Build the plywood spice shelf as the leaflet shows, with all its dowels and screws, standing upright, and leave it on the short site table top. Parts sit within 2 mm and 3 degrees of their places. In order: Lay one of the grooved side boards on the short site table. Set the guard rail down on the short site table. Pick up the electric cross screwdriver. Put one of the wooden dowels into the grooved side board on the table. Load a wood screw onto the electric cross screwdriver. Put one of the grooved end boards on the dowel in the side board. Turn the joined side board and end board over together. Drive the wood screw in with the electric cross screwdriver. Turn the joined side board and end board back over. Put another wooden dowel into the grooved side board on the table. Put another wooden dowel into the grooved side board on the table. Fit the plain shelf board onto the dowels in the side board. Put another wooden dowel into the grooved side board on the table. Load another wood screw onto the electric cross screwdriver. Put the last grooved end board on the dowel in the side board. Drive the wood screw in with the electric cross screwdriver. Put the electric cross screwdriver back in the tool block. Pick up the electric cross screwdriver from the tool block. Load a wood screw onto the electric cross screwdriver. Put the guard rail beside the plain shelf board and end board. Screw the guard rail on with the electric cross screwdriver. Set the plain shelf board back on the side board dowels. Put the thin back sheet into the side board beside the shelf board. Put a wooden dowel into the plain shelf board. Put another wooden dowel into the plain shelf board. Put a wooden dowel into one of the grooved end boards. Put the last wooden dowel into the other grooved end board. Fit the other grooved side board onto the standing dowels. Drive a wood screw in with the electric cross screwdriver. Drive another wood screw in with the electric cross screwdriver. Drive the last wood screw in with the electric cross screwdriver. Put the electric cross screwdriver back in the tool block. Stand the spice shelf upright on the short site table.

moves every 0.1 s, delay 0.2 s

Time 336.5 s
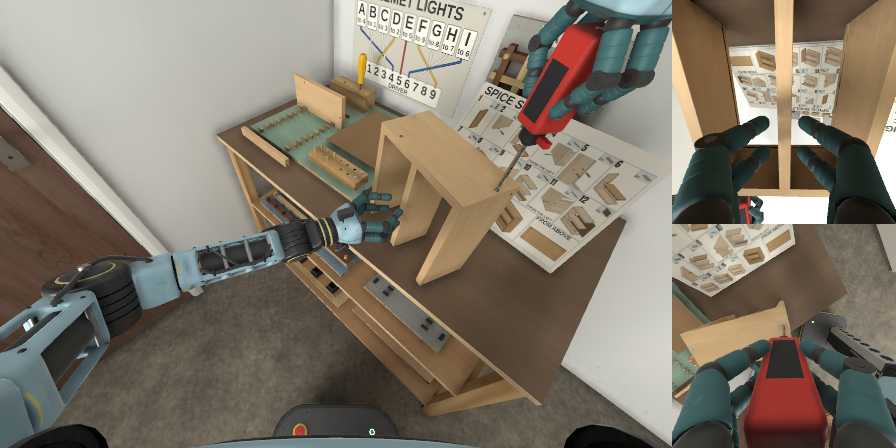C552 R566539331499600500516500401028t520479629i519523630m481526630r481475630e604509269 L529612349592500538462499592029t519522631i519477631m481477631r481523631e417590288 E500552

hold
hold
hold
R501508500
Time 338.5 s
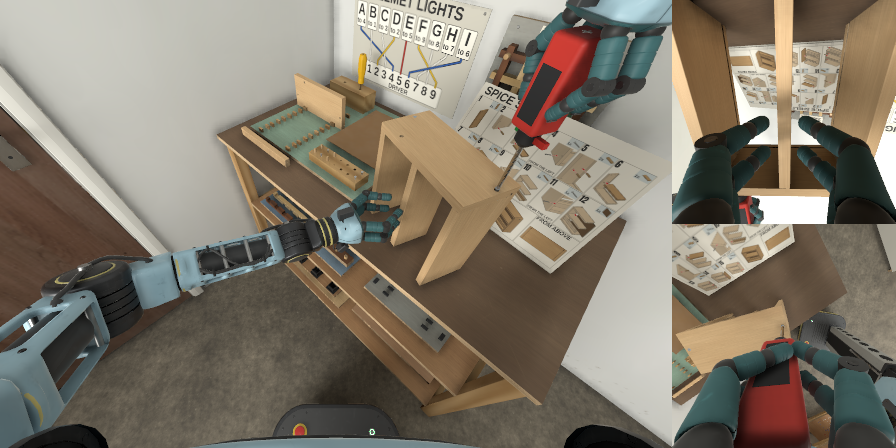C552 R566541331498600499516500401000t520501619i519514627m481522629r481471631e605510269 L529612349592500538462499592029t519522631i519477631m481477631r481523631e417590288 E500552

hold
hold
hold
R501508501
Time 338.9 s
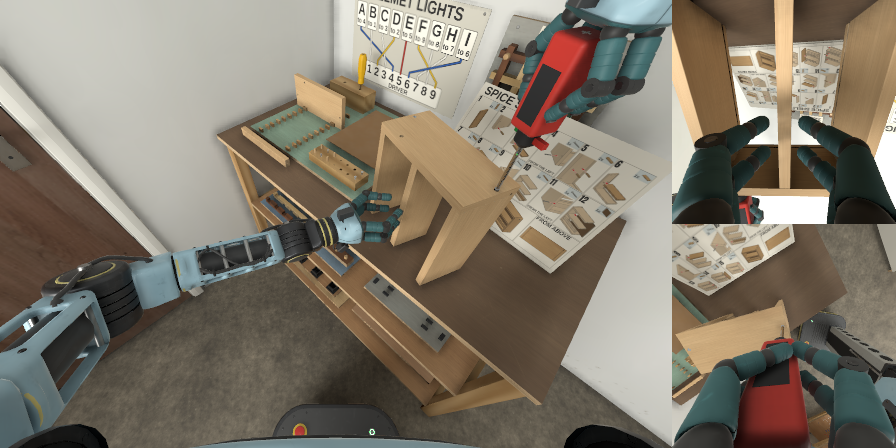C552 R566541331498600499516500401000t520501620i519514627m481522629r481471631e605510270 L529612349592500538462499592029t519522631i519477631m481477631r481523631e417590288 E500552

hold
R501508501
hold
R502508501
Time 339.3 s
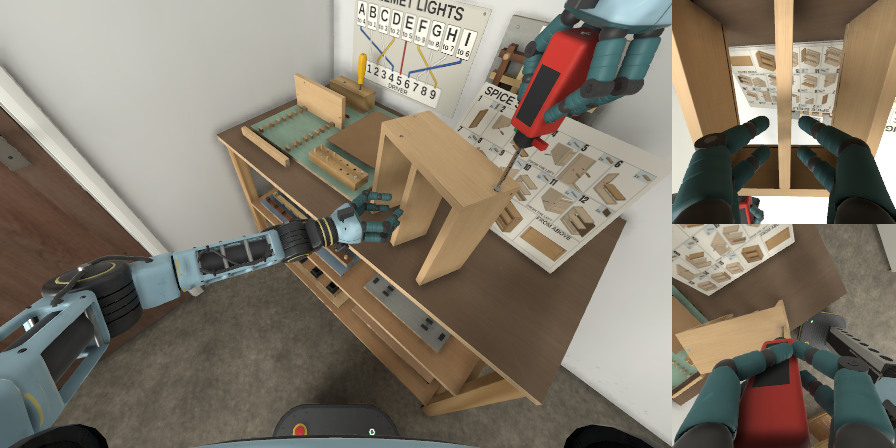C552 R566541331498600499516500401000t520501620i519514627m481522629r481471631e605510270 L529612349592500538462499592029t519522631i519477631m481477631r481523631e417590288 E500552

hold
R501508501
R501508501
hold
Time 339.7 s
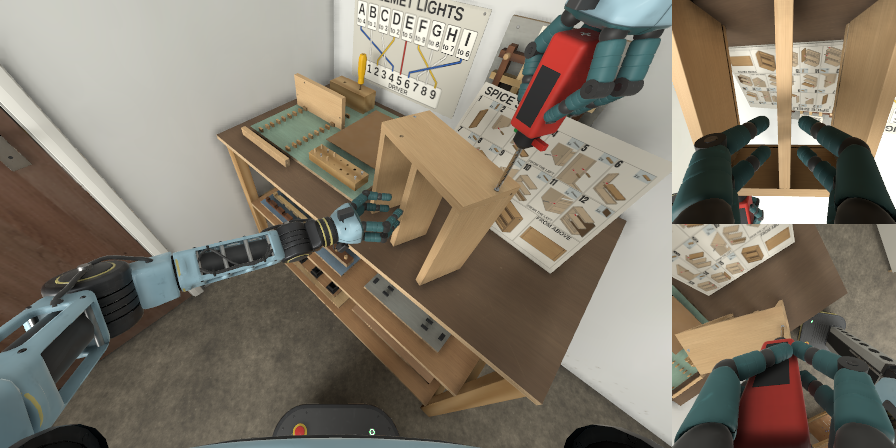C552 R566541331498600499516500401000t520501620i519514627m481522629r481471631e605510270 L529612349592500538462499592029t519522631i519477631m481477631r481523631e417590288 E500552

hold
hold
hold
R501508501
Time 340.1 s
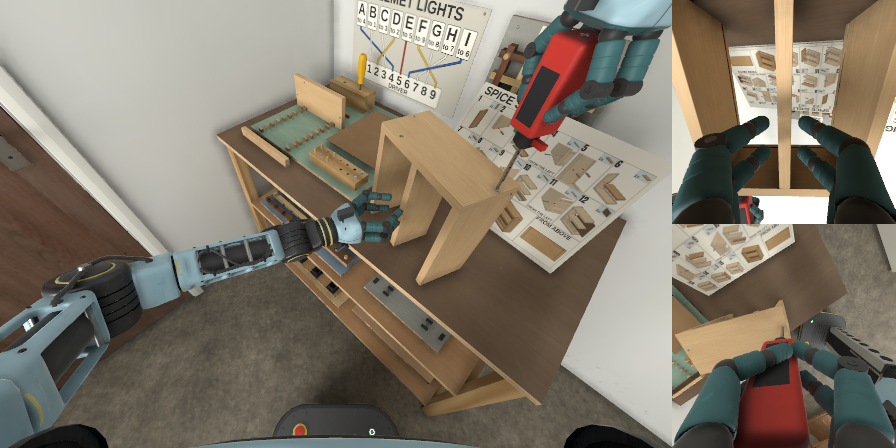C552 R566541331498600499516500401000t520501620i519514627m481522629r481471631e605510270 L529612349592500538462499592029t519522631i519477631m481477631r481523631e417590288 E500552

hold
hold
hold
R501509501
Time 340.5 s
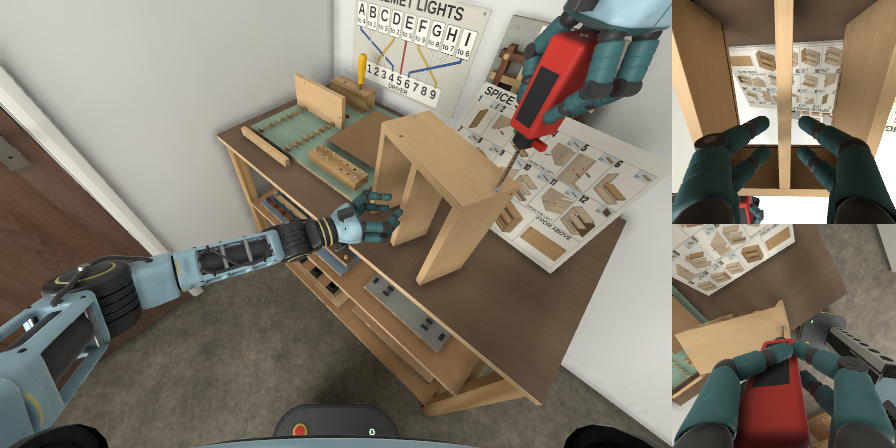C552 R566541331498600499516500401000t520501620i519514627m481522629r481471631e605510270 L529612349592500538462499592029t519522631i519477631m481477631r481523631e417590288 E500552

hold
hold
hold
hold
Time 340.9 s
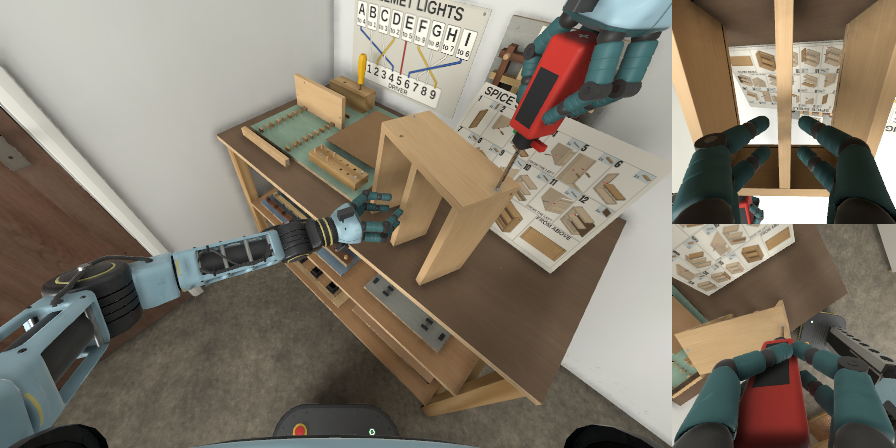C552 R566542331498600499516500401000t520501620i519514627m481522629r481471631e605510270 L529612349592500538462499592029t519522631i519477631m481477631r481523631e417590288 E500552

hold
hold
hold
hold
R502508501500502500500
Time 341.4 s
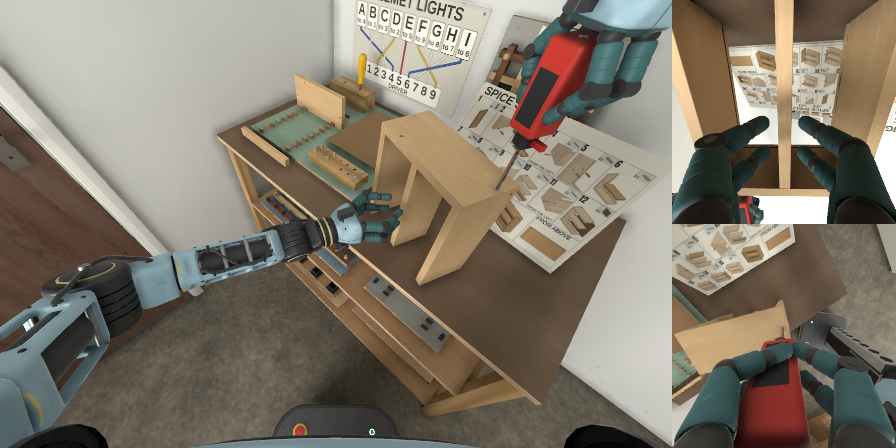C552 R566542331499600499517500401000t520501620i519514627m481522629r481471631e605510270 L529612349592500538462499592029t519522631i519477631m481477631r481523631e417590288 E500552

hold
hold
hold
R501502501
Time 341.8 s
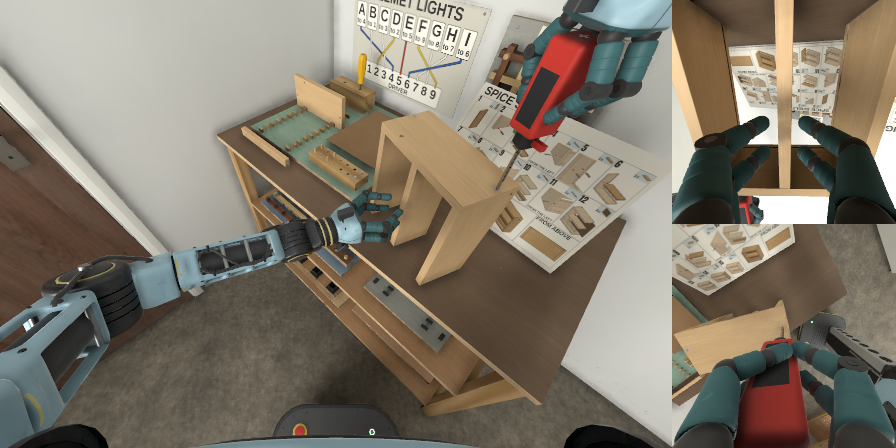C552 R566542331499600499517500401000t520501620i519514627m481522629r481471631e605510270 L529612349592500538462499592029t519522631i519477631m481477631r481523631e417590288 E500552

R501495501
R501483501
R500472500
R499474498
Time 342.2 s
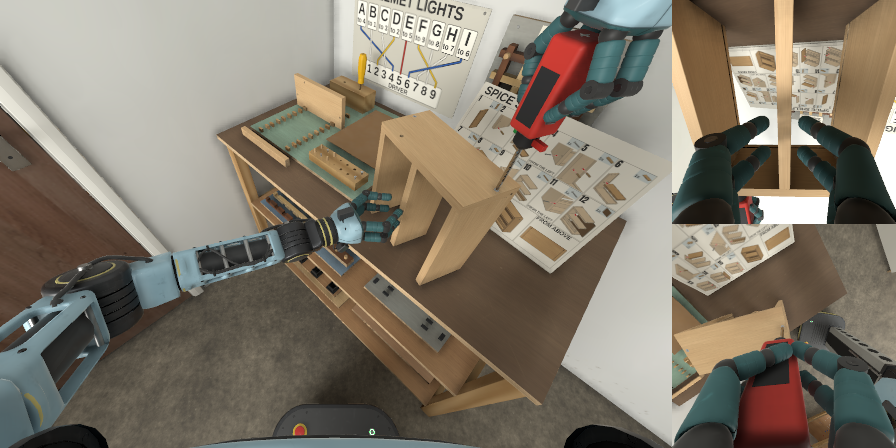C552 R566541331498600499517499401000t520501620i519514627m481522629r481471631e605510269 L529612349592500538462499592029t519522631i519477631m481477631r481523631e417590288 E500552

hold
R498494497
hold
hold
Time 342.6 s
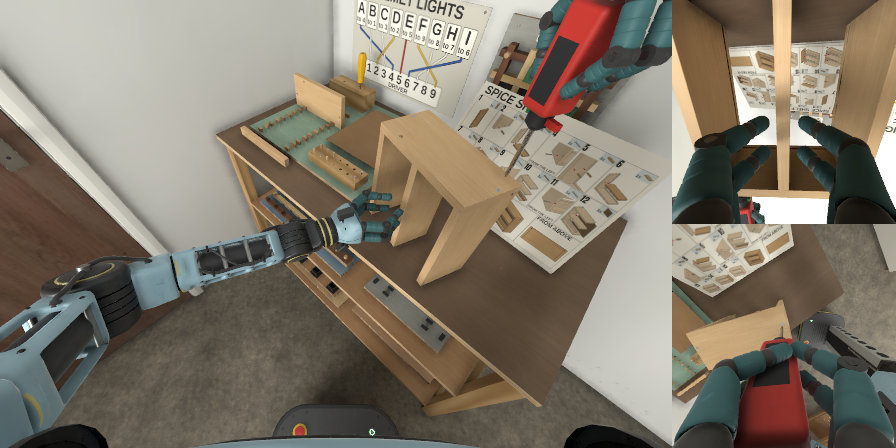C552 R566534331498600499515499401000t520500621i519514627m481521629r481470631e602507269 L529612348592500538462499592029t519522631i519477631m481477631r481523631e417590287 E500552

hold
hold
hold
R499499498
